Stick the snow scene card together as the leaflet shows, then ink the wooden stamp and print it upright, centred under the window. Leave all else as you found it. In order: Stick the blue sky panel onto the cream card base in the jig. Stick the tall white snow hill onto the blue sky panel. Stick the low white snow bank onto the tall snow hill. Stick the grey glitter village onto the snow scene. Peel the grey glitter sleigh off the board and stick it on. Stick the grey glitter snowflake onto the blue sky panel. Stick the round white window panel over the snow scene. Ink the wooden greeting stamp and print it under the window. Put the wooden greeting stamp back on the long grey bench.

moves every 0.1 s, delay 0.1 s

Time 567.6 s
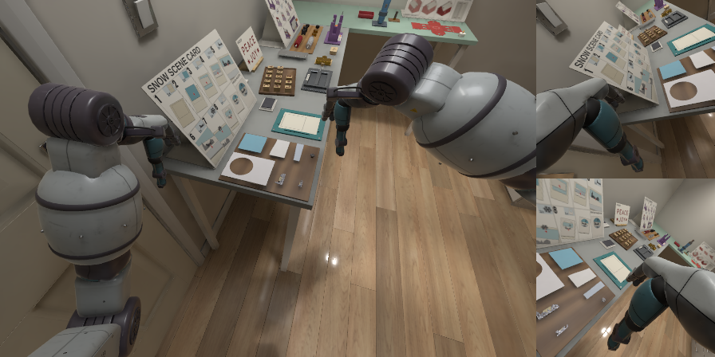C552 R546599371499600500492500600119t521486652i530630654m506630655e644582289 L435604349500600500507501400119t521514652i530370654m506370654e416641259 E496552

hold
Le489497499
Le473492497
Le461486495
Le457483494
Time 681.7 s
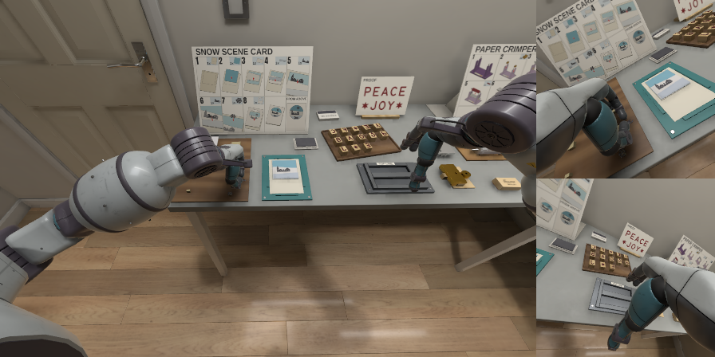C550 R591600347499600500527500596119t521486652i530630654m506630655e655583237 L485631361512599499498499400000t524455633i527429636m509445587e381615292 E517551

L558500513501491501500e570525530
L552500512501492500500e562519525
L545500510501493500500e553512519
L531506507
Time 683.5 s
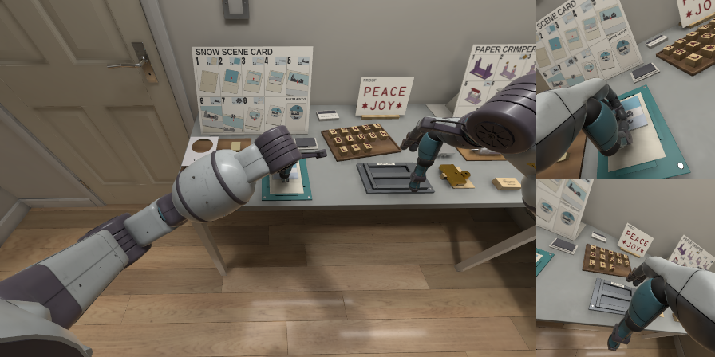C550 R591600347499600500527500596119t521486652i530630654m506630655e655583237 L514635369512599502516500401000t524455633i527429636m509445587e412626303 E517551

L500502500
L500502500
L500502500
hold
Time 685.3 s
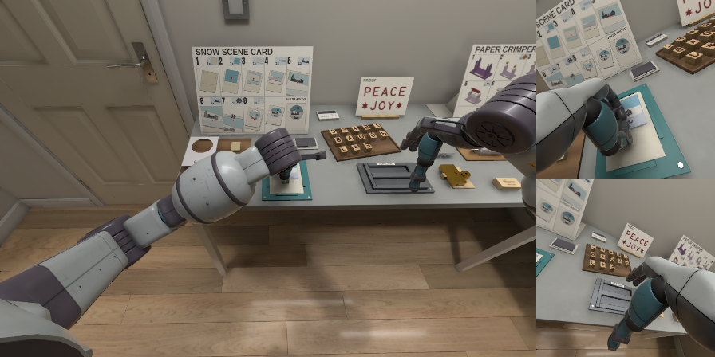C550 R591600347499600500527500596119t521486652i530630654m506630655e655583237 L514636369512599502516500401000t524456633i527429636m509445587e412626303 E517551

hold
Lt500503500i500497500
Lt500504500i499495500
Li499496500
hold
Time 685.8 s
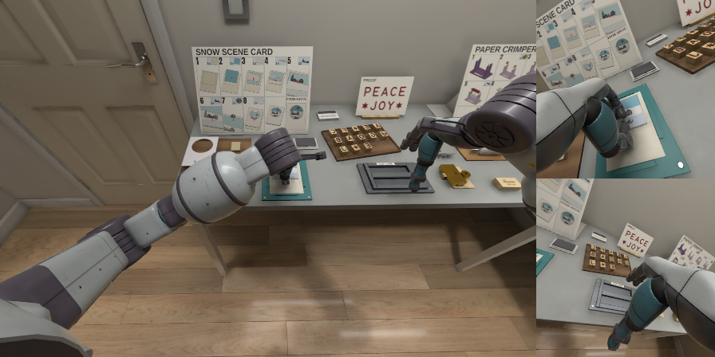C550 R591600347499600500527500596119t521486652i530630654m506630655e655583237 L514636369512599502516500401005t524460633i526424636m509445587e412626303 E517551

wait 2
Lt500499500i500501500
L500499500
L500497500499500501500
L501496497498502502500i500499500m500500501
L502495493496504504500m500500503
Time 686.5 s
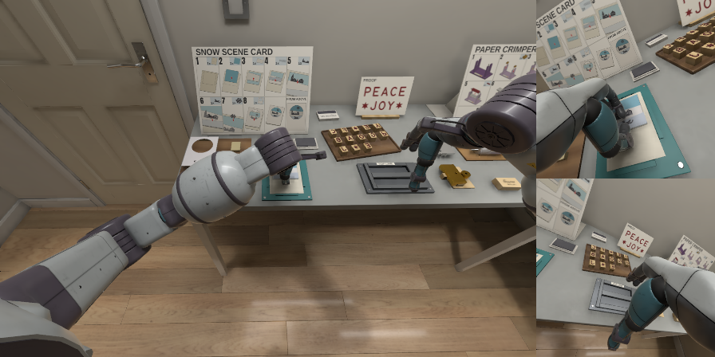C550 R592600347499600500527500596119t521486652i530630654m506630655e655583237 L514635369511599501516500401004t524460633i526424636m509445587e412626304 E517551

L503497489m500500504
L502497490m500500504
L502500493
L501499497
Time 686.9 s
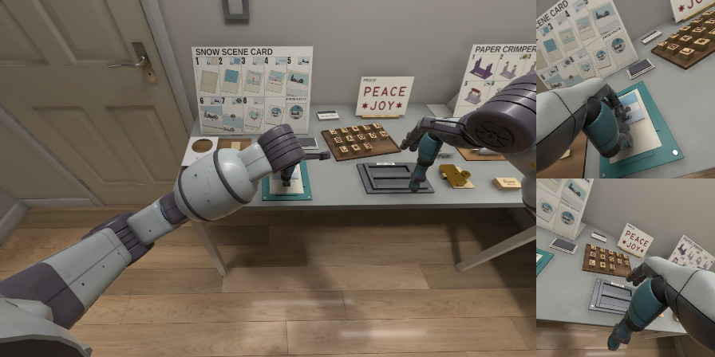C550 R591600347499600500527500596119t521486652i530630654m506630655e655583237 L514634365508600498512497401005t524460633i526423636m509446591e413626304 E517551

hold
L500500500m500500501
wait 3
L500501500i500501500
L500504500
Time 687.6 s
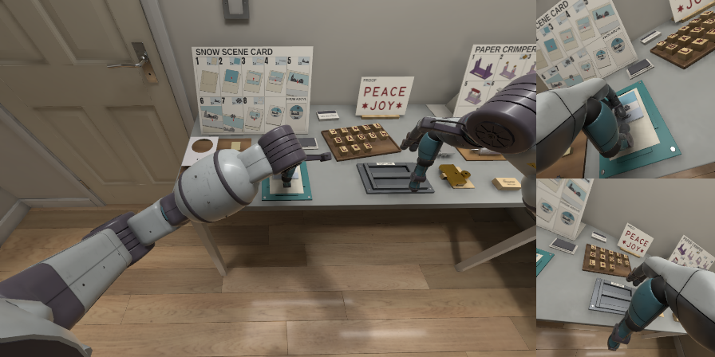C550 R591600347499600500527500596119t521486652i530630654m506630655e655583237 L515634364508600498512497401005t524460633i526423636m509446593e414626304 E517551

L500506500
L500506500
L500505500
Li500499500
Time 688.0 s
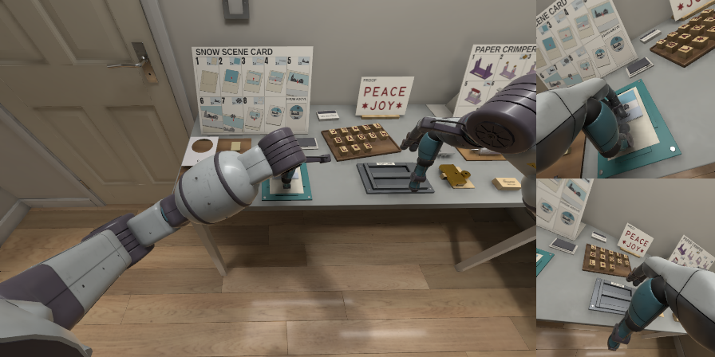C550 R591600347499600500527500596119t521486652i530630654m506630655e655583237 L515636364508600498512497401004t524460633i526424635m509446593e413626304 E517551

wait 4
L500502500
Li499498502
hold
hold
L500503499501500501500
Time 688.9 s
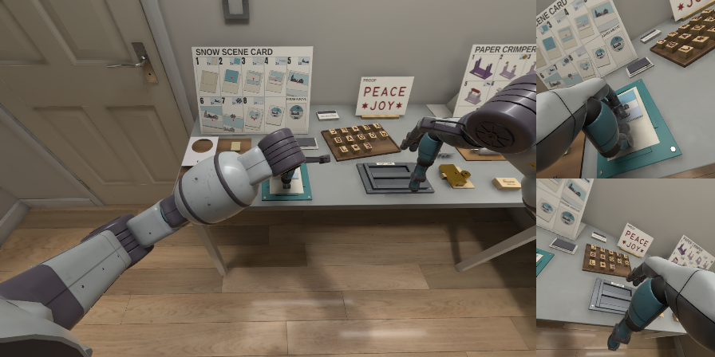C550 R591600348499600500527500596119t521486652i530630654m506630655e655583237 L515636365508600498512497401004t524460633i527424635m509446593e413626304 E517551

L501504499504500501500
L501504499506500501500i499498502
L500503499
hold
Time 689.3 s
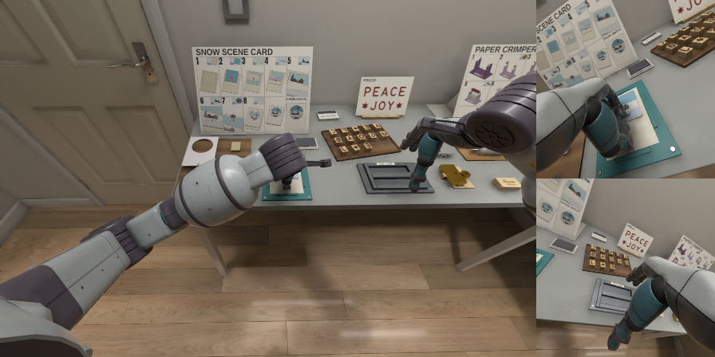C550 R592600348499600500527500596119t521486652i530630654m506630655e655583237 L515636365507600504512503401004t524460633i526424635m509446593e412627303 E517551

Li499498502
hold
hold
L500497500
L500494500t500501500i499496502
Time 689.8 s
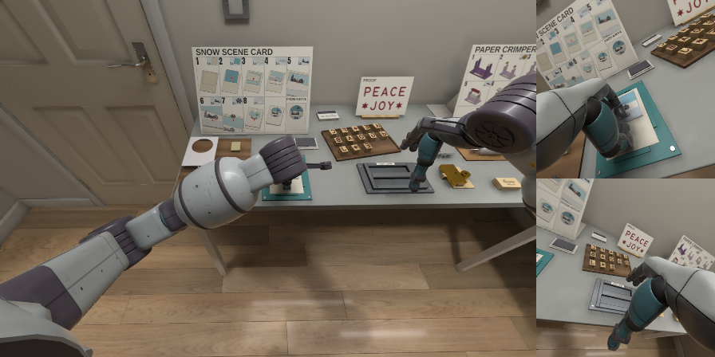C550 R592600348499600500527500596119t521486652i530630654m506630655e655583237 L515636364507600504512504401004t524460633i526424636m509446593e412627303 E517551

L498489500500503500500i499497501
L495486499500507500500i500500499
L491488498501513500500i500502498
L487494496500520500500
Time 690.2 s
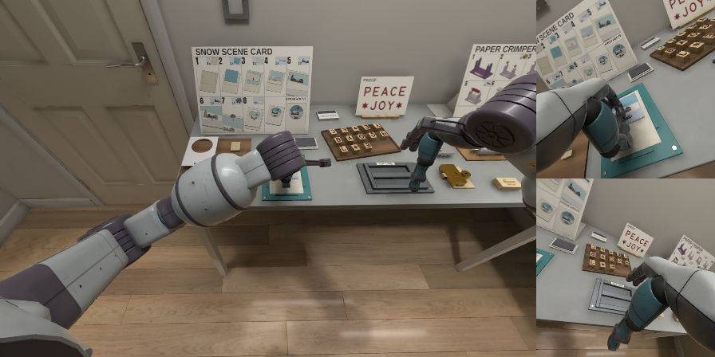C550 R591600347499600500527500596119t521486652i530630654m506630655e655583237 L514631364507600504506504400006t524460633i526421637m509446593e408624304 E517551

L483499495500526500500i500501499e451479494
L480500495500530500500
L479501494501531500500
L480500494501531499500
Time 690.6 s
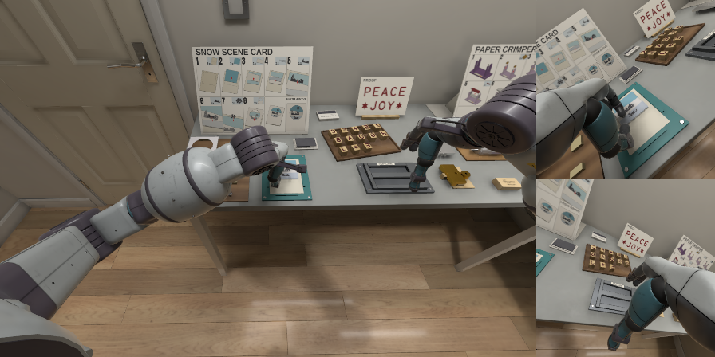C550 R592600348499600500527500596119t521486652i530630654m506630655e655583237 L508631362506600503475504403006t524461633i526422635m509446593e394618302 E517551

L480500494500531499500
L480500495500532499500
L479501495500532499500
L479500495500531499500
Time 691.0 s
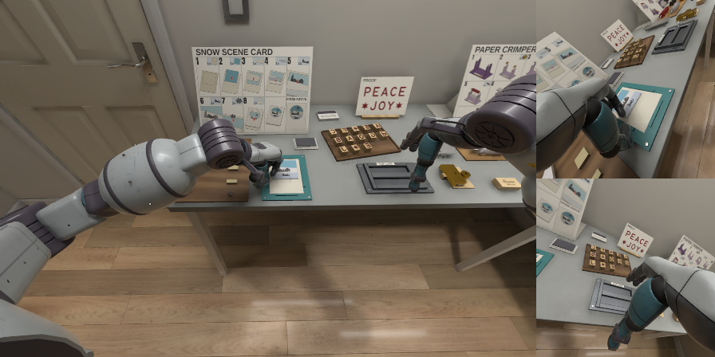C550 R592600348499600500527500596119t521486652i530630654m506630655e655583237 L499631359506600502432505427006t524461633i526423635m509446593e372602298 E517551

L480500494500531499500
L481500494500531500500
L480500495500532500500
L480500495500532500500
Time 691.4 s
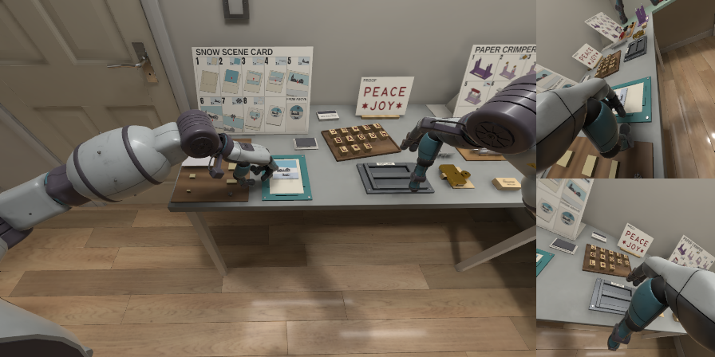C550 R592600348499600500527500596119t521486652i530630654m506630655e655583237 L492631357505600501408505462006t524461633i526423635m509446593e363591297 E517551

L480500495499532500500
L481500494499531500500
L481501495499531501500
L481501495500531501500
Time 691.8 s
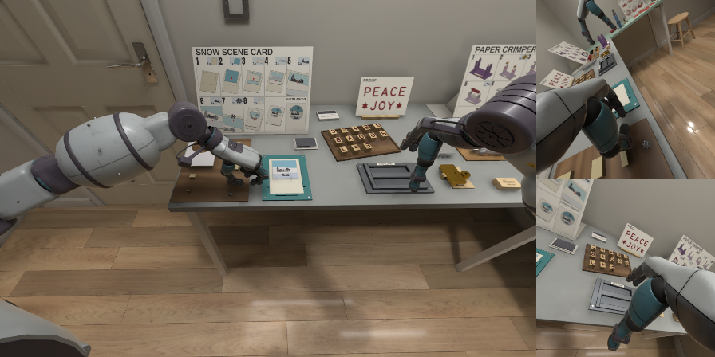C550 R592600348499600500527500596119t521486652i530630654m506630655e655583237 L485631354505600500400505500006t524461633i526423635m509446593e362587298 E517551

L483500495500528501500
L486501495500524501500
L490504496499518501500
L493507498499512501500
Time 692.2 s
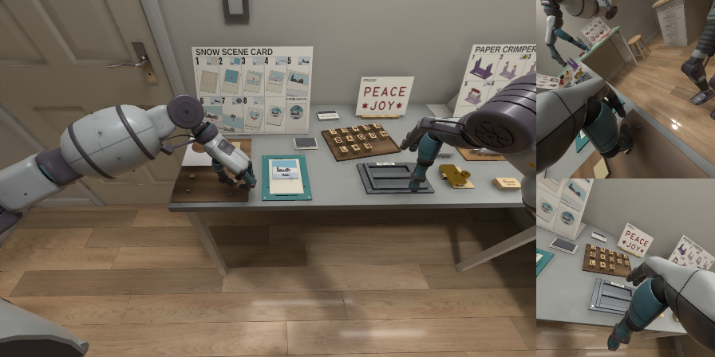C550 R591600348499600500527500596119t521486652i530630654m506630655e655583237 L477631352504600499409504541006t524461633i526423635m509446593e364587301 E517551

L496506499
hold
hold
hold
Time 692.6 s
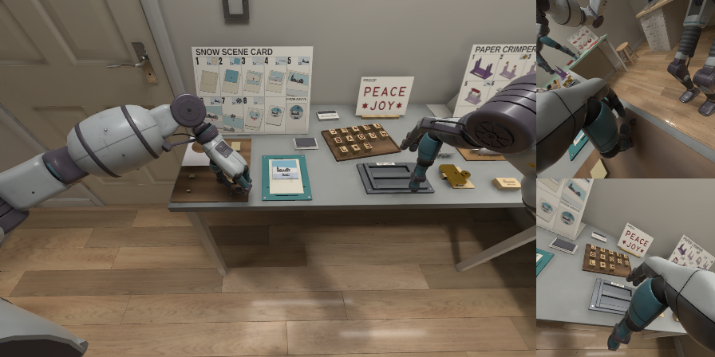C550 R591600348499600500527500596119t521486652i530630654m506630655e655583237 L476633352503600498412504547006t524461633i526423635m509446593e365588302 E517551

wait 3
L498501497500501500500
L495502494
L494503493
L495504494
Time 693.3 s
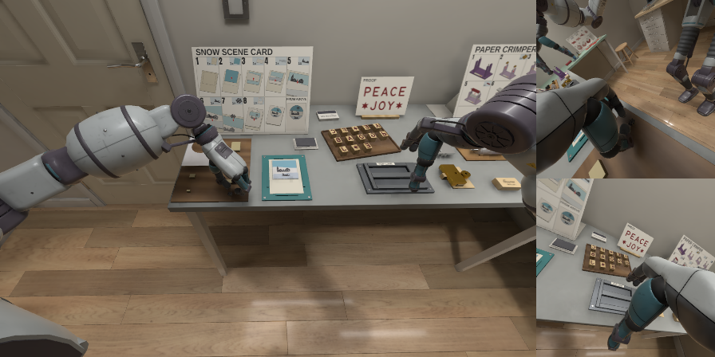C550 R591600347499600500527500596119t521486652i530630654m506630655e655583237 L475633350503600498412504548006t524461633i526423635m509446593e364588301 E517551

L497505496
L499505498
L500504500
hold
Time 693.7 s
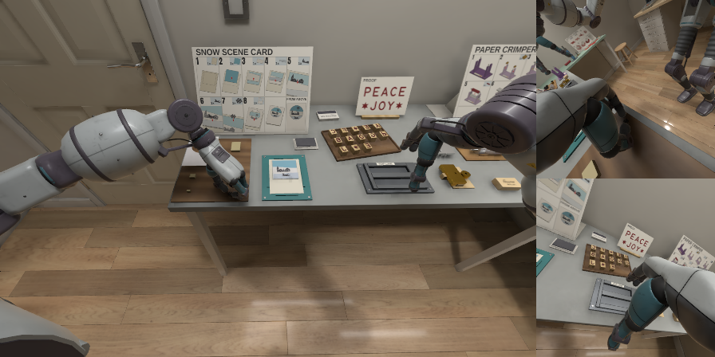C550 R592600348499600500527500596119t521486652i530630654m506630655e655583237 L473635349503600498412504548006t524461633i526423635m509446593e363587299 E517551

L500501500
L500500500501501500500
hold
L500500500500500500500
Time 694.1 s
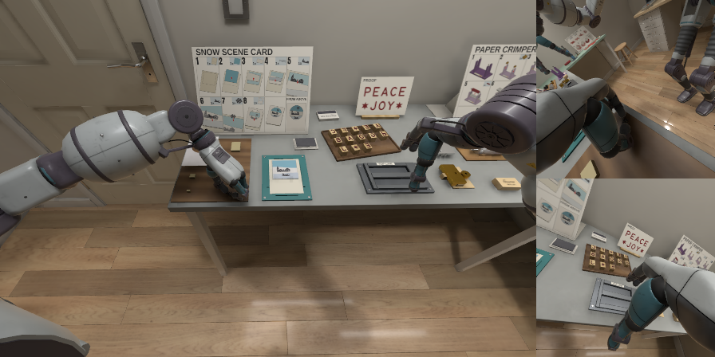C550 R592600348499600500527500596119t521486652i530630654m506630655e655583237 L474635349503600499413503548006t524461633i526423635m509446593e363587299 E517551

hold
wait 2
Lt500497500i500503500
Lt500495500i501505500
hold
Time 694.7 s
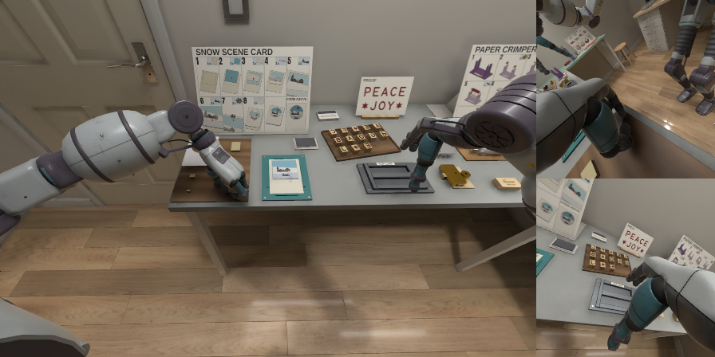C550 R591600348499600500527500596119t521486652i530630654m506630655e655583237 L473635349503600498412504548004t524459633i526424635m509446593e363587299 E517551

Lt500497500i501505500
Lt500501499i500501499m500500499
Lt500500499m500500497
Lt500498499i500502499m500501496
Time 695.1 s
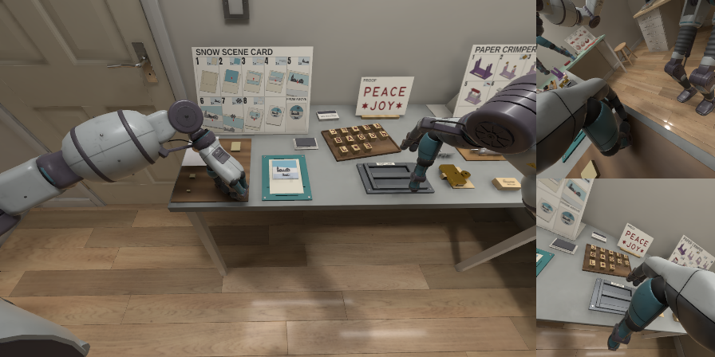C550 R591600348499600500527500596119t521486652i530630654m506630655e655583237 L473635349503600498412504548000t524457633i527427635m509445592e363587299 E517551

Lm500500496
Lm500500496
hold
Lm500500498
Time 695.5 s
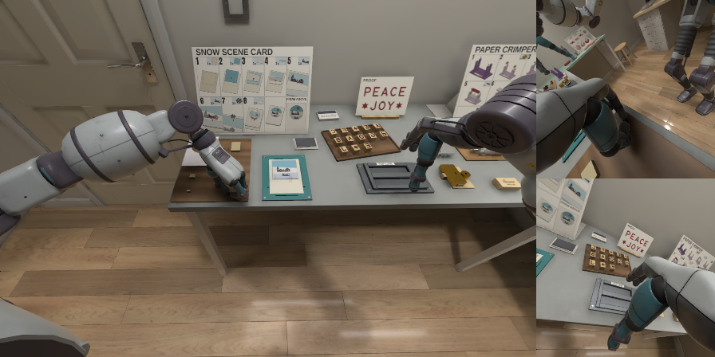C550 R591600348499600500527500596119t521486652i530630654m506630655e655583237 L474635349503600498412504548000t524457633i527428635m509446588e363587299 E517551

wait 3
L500500500t500499500
Lm500500501
L500499500
L500498500
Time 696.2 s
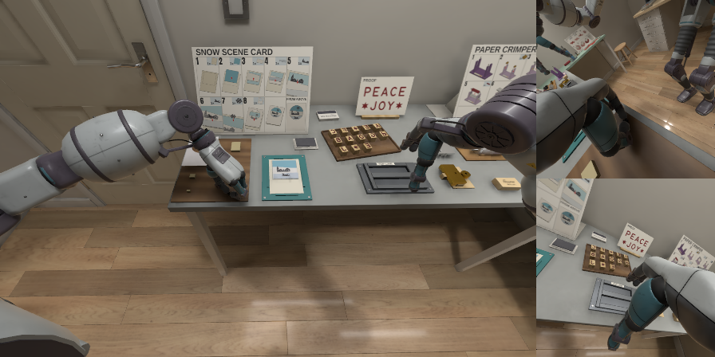C550 R591600348499600500527500596119t521486652i530630654m506630655e655583237 L473635349503600498412503548000t524456633i527428635m509446586e363587299 E517551

L501496501m500500501
L504492503
L510487507m500500501
L520488514m500500501
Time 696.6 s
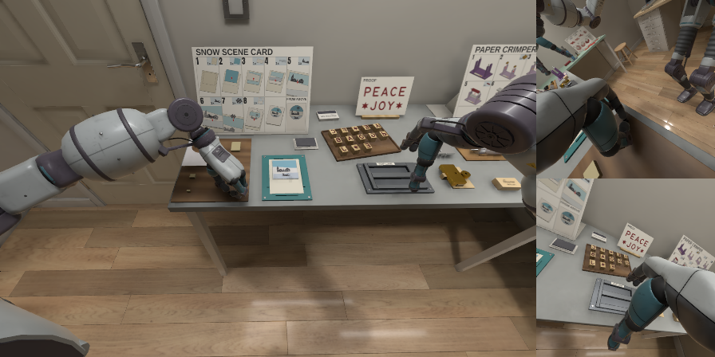C550 R592600348499600500527500596119t521486652i530630654m506630655e655583237 L474633350503600498412504548000t524456633i527428635m509446587e364588301 E517551

L530493522e529510525
L539498528
L544499532m500500501
L547500533
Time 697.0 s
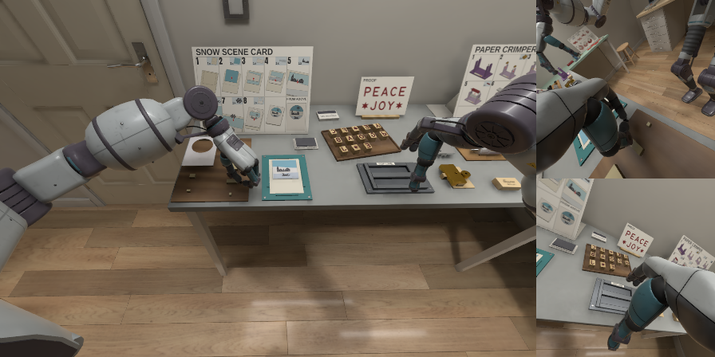C550 R591600347499600500527500596119t521486652i530630654m506630655e655583237 L487630359503600498412504548000t524456633i527428635m509446588e379592312 E517551

L547501533
L547500533
L545501532
L540503528e542499521
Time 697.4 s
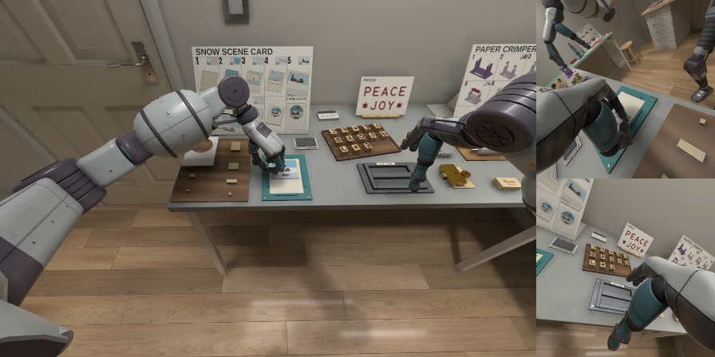C550 R591600347499600500527500596119t521486652i530630654m506630655e655583237 L506630372503600497413504548000t524456633i527428635m509446589e400596324 E517551

L533506524
L522510517502499500500
L512513509
L504510503
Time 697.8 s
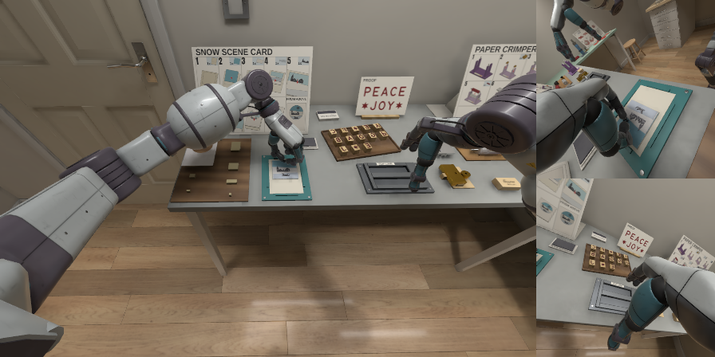C550 R591600347499600500527500596119t521486652i530630654m506630655e654583237 L517633381503600498412504548000t524456633i527428635m509446589e411596329 E517551

hold
hold
hold
hold
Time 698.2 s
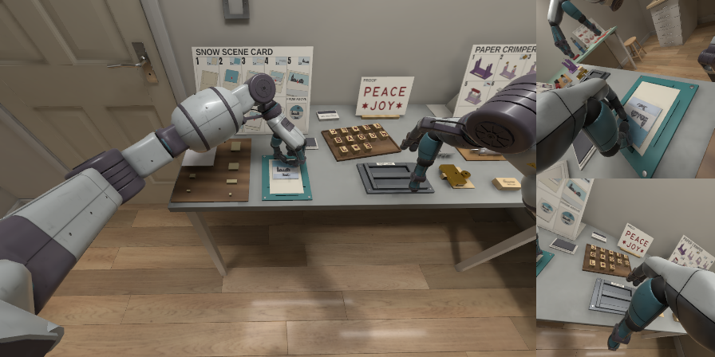C550 R591600348499600500527500596119t521486652i530630654m506630655e655583237 L518634382503600499412503548000t524456633i527428635m509446589e411597329 E517551

hold
hold
L501501500500498500500
L501501500500495500500
L501501500500494500500
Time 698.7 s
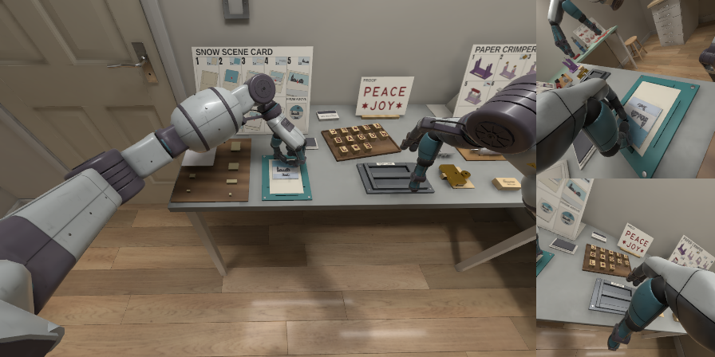C550 R591600347499600500527500596119t521486652i530630654m506630655e655583237 L518635382503600499411503545000t524456633i527428635m509446589e410597328 E517551

L501500500500495500500
L501500500500497500500
hold
hold
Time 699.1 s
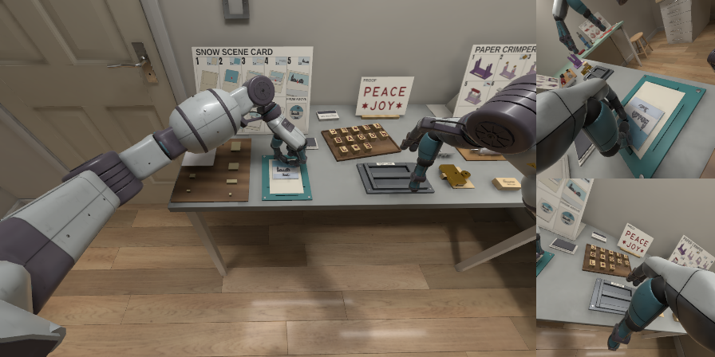C550 R591600347499600500527500596119t521486652i530630654m506630655e655583237 L519635382503600499409503541000t524456633i527428635m509446589e409597328 E517551

hold
L499501500
L499502500
L500503500
L500503500
L500503500
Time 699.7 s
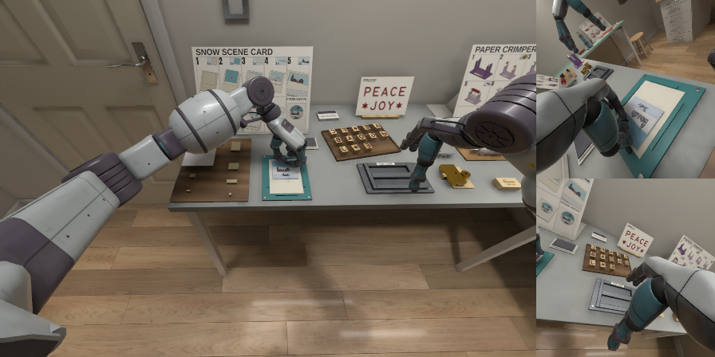C550 R592600347499600500527500596119t521486652i530630654m506630655e655583237 L519635382503600499409503541000t524456633i527428635m509446589e409598327 E517551

L500502500
L500502500
L500502500
L500502500
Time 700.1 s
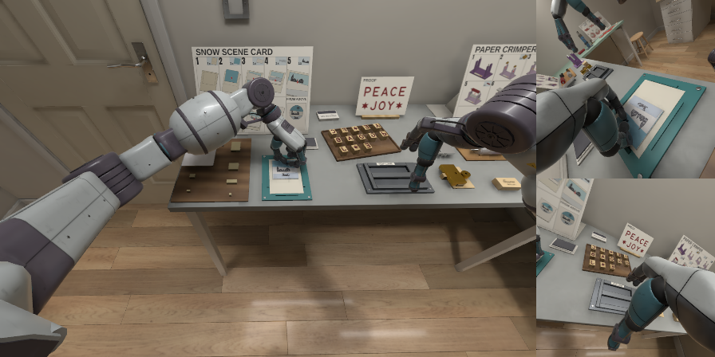C550 R591600347499600500527500596119t521486652i530630654m506630655e655583237 L519637382503600499409503541000t524456633i527428635m509446589e410598327 E517551

L500500500
hold
hold
hold
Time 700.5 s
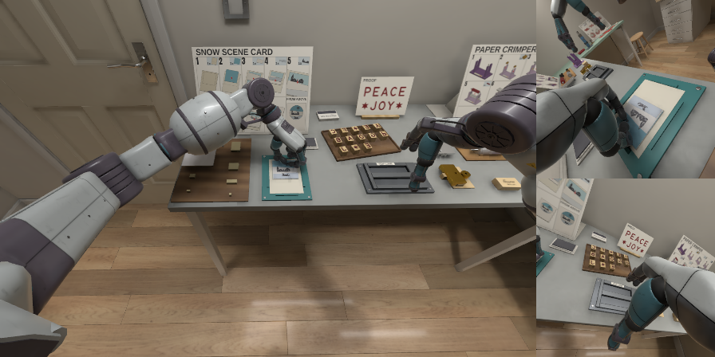C550 R591600347499600500527500596119t521486652i530630654m506630655e655583237 L519636382503600499409503541000t524456633i527429635m509446589e410598327 E517551

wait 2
Lt501498499i500502499
hold
Lt500499500i500501500
Lt500501500i500499500
hold
